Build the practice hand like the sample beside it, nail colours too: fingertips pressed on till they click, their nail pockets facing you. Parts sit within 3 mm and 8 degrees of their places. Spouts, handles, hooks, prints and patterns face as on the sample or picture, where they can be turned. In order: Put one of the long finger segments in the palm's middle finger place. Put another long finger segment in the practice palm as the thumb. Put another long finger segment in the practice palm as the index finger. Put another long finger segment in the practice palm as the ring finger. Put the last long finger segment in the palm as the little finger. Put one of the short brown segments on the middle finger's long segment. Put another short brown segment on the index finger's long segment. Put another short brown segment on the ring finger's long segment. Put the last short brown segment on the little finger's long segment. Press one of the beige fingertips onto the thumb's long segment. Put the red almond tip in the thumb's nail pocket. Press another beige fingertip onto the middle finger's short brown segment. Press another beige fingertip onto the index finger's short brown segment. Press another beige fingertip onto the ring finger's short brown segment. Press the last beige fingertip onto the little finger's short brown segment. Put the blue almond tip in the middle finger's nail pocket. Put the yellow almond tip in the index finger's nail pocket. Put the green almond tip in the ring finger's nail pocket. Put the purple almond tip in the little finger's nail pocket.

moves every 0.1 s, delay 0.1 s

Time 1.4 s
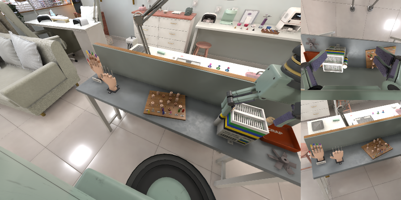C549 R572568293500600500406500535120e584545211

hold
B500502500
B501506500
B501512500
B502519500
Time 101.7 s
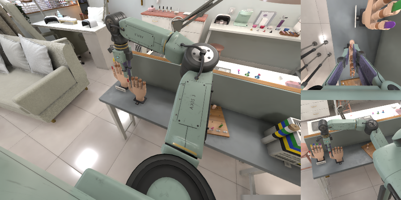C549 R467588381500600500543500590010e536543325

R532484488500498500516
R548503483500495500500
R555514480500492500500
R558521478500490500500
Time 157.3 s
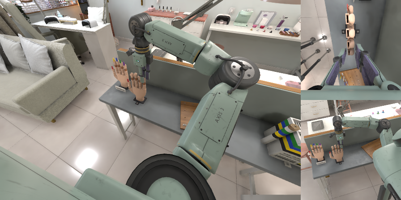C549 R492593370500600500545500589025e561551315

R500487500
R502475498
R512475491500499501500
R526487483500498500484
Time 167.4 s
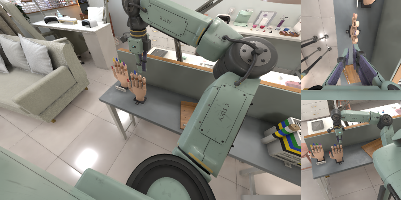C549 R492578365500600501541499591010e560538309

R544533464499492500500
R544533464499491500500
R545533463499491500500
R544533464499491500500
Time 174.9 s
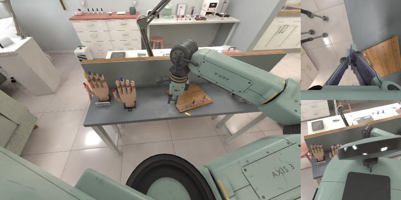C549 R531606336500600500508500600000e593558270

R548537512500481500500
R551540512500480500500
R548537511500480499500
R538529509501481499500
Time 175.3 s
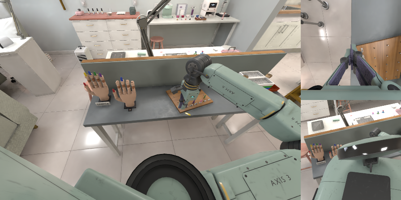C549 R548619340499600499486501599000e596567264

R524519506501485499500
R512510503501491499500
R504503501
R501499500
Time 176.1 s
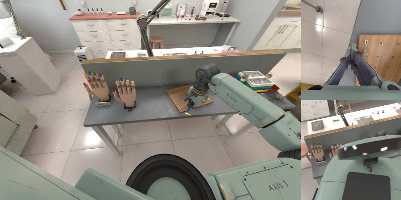C549 R559628343500600500464500593000e597573261

R498517505
R498521505
R499519503
R499514502
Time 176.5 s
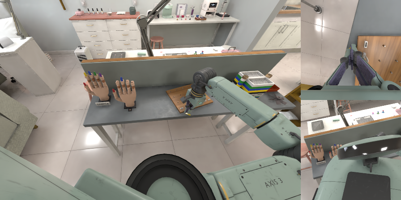C549 R559634345500600500465500594000e597576263

R499508501
R500505500
R500504499
hold
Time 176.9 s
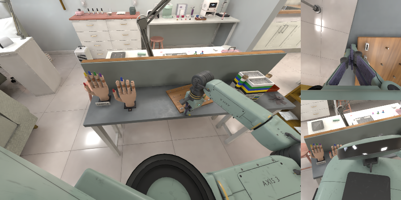C549 R559638345500600500465500593000e597578263

hold
R502502499500503500500
R505502498500507500500
R507502498499512500500
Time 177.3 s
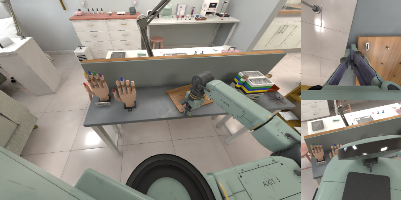C549 R559638345500600500469500595000e597578262

R508502498499515500500
R507502498500517500500
R507502497500517500500
R506502498500514500500
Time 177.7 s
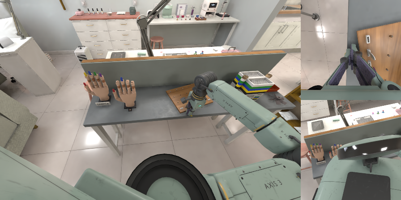C549 R562638344500600500490500600000e597578261

R504502499500510500500
hold
hold
hold
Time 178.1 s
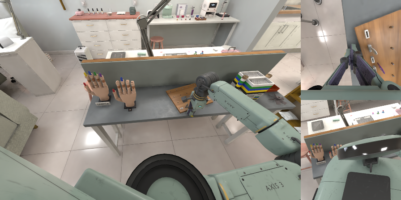C549 R563638344500600500499500600000e597578260

R501497500
R502492499502500501510
R505489495514496505514
R508489491526491509500
R510492487534489511500e492552409
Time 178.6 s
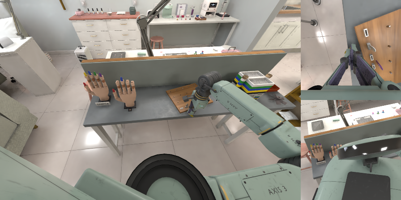C549 R564635343497600507497493600000e598579254

R508496488533489511500e480562417
R504499493522493507500
hold
R499500500
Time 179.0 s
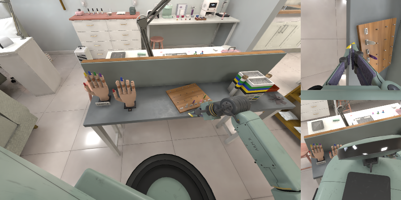C549 R567633339480586547488451586009e592600223

hold
hold
hold
hold
R501501497510496504496
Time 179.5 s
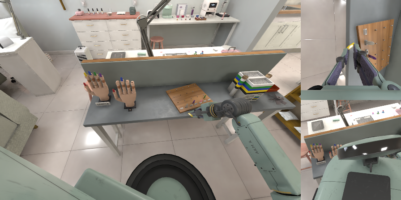C549 R567633339480586546488451586014e592600223

R502503493521493508500
R503505490529490510500
R503507490534489511500
R503510492537488512500
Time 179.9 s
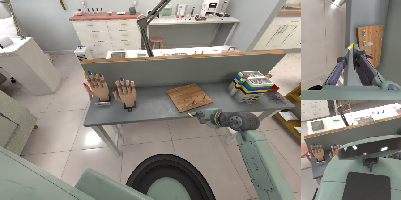C549 R567634336468571563486431571010e582615211

R503512494536488512500e434573502
R502514496534488511500
R501513498531489510500
R500511500523492507500
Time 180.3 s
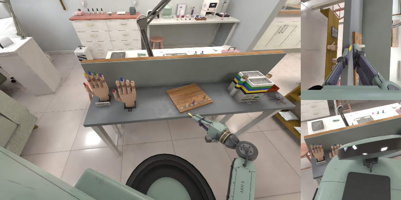C549 R569639333447525581493403525010e555645208

R500507501515494505500
R500503501507497502500
hold
hold
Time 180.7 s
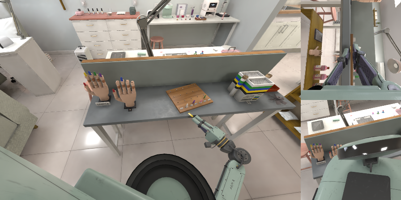C549 R569642333439499580501400500010e547654217

R498501503
R495501506
R494501508
R495500507
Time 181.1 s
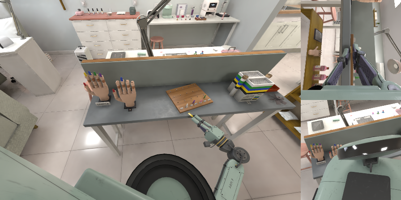C549 R567642335439500579500400500010e547654217

R497500505
R497500503500500500490
R498500502
hold
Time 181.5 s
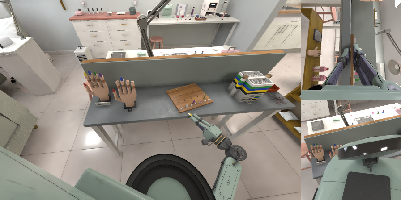C549 R566642337439500580500400500010e547654218

hold
hold
hold
hold
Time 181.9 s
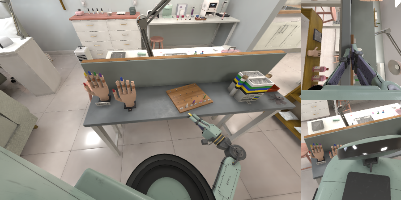C549 R566642337439500580500400500001e547654218

R497486502
R493473505498500499500
R482466512489503496500
R472468517479506492500
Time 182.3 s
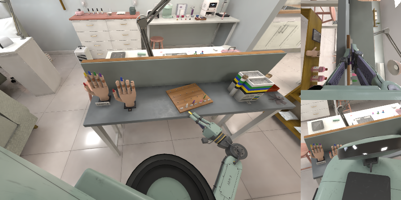C549 R565637338439501579500400501001e549653218

R466470519473508489500
R465472518469509487500
R464474515468509487500e577416524
R464474511467510486500e569414551
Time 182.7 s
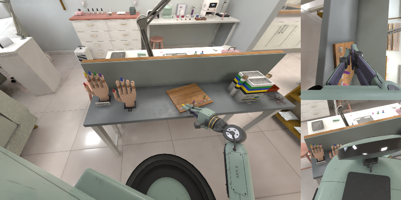C549 R550623346452544576485411543001e580623217

R463473508466510485500
R463473505465511485500
R460472502464511486500
R459471499465510486500
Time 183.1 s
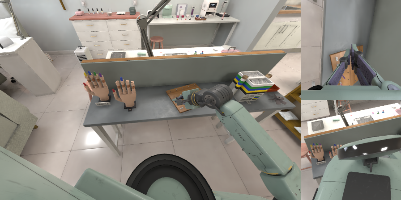C549 R537614349472580553479441578001e597592242

R457469498466510486500
R456469496470509487500
R454468495476507490500
R455470496488503495500e465470547
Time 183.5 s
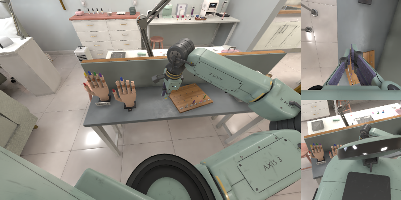C549 R517599347498600507485493599001e584550287

R455470497496501499500e472482534
R456470497e474484526
R456470498e471480523
R454471499
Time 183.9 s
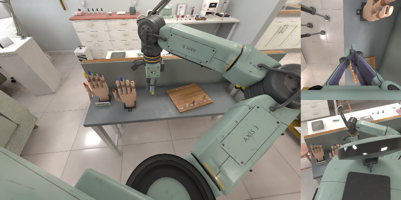C549 R501588346500600500487500599001e575544297

R454473501
R453475505e463486526
R452479510e460498533
R453488518e458501532
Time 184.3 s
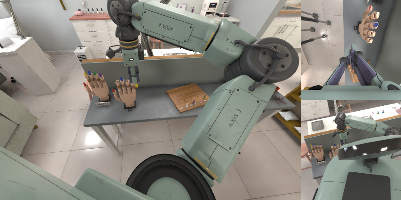C549 R481576347500600500487500599001e560536308

R455495524
R461500525
R468505523
R480511516
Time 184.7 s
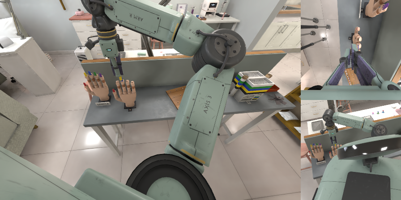C549 R463573355501600499487501599001e542536319

R491515509
R498517503
R500515501
hold
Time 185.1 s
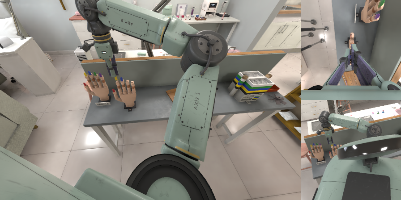C549 R457578359500600500487500599001e537538323

R501502500
hold
hold
R500501500
R500502500
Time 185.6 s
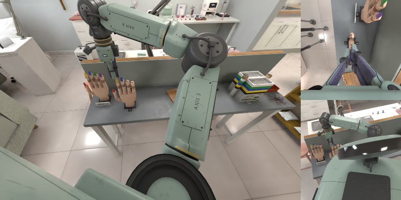C549 R457580359500600500487500599001e537539323

R500503500
R500504500
R500506500
R500507500
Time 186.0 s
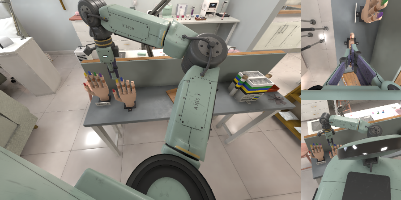C549 R457581359500600500487500599001e538539323

R500499500
hold
hold
hold
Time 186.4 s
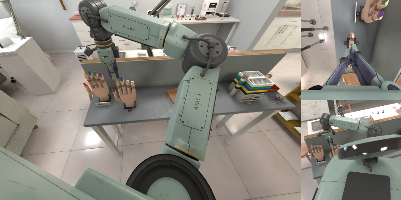C549 R457582359500600500487500599001e538539323

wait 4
R500498499
R500498500
R500499501
hold
R500500500
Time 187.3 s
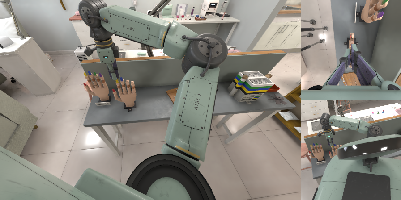C549 R457582359500600500487500599001e538540323

R500502499
R500505499
R500507500
R500500500500500500500
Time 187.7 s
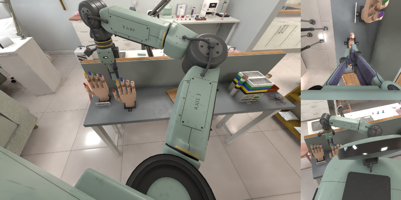C549 R457582359500600501487499599001e538540323

hold
hold
R500499500
hold
hold
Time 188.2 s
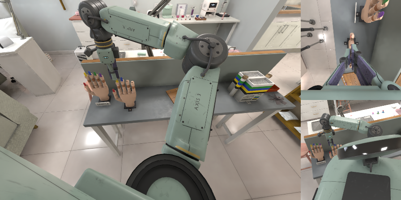C549 R457582359500600501487499599001e538540323

R500503500499500500500
R500507500
R499511500
R499514501
hold
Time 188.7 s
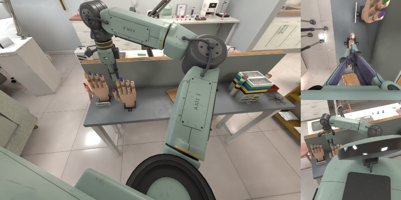C549 R457583359500600500487500599001e538540324

R500511501
hold
hold
R500512502
R500513502
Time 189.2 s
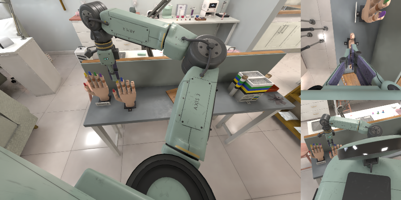C549 R457584360500600500487500599001e538540324

R500514502
R499515502
hold
hold
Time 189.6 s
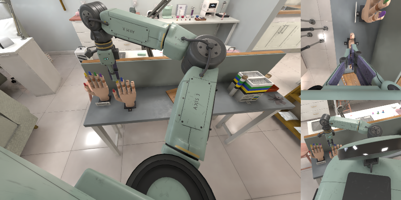C549 R457584360501600500487500599001e537540324

R500516502
R500517502
R500519502
hold
R500520502
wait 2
R500521502
R500522503
R500523503
R500524503
hold
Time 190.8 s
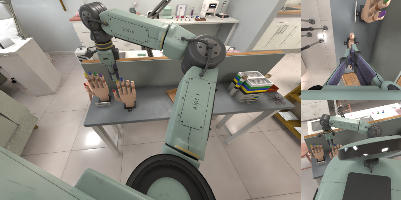C549 R457584360501600501487499599001e537541325

hold
R500512501
R500501500
R500499500
R500499500500500501510
R500499500500500500504
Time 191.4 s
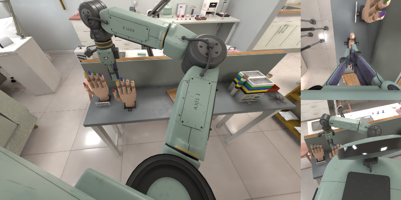C549 R457583359500600500487500599001e538540323

R500499500500500500500
hold
hold
hold
hold
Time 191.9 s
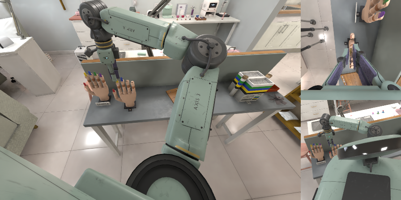C549 R457583359500600500487500599010e538540323

hold
hold
R500502500
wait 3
R500490500
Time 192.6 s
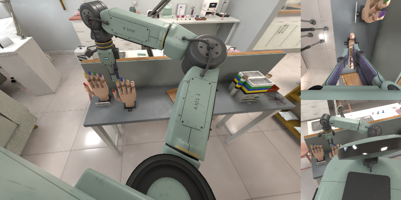C549 R457583359500600500487500599010e538540323

R500482500
R500485499
R500495499500500500490
R500502500
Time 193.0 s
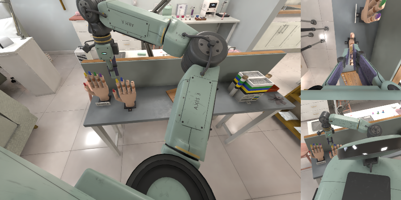C549 R457578359500600500487500599010e537538323

R500504501
hold
hold
hold
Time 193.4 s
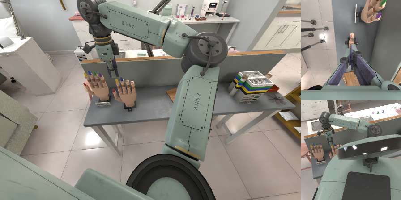C549 R457579359500600500487500599000e537538323

R500503500
R500505500
R500507500
R500506500
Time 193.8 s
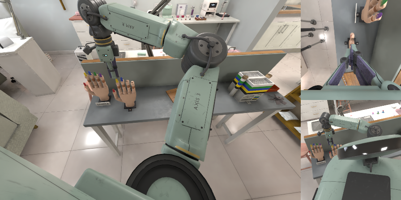C549 R457581359500600500487500599000e537539323

R500507500
R500508501
R500511501
R500513502
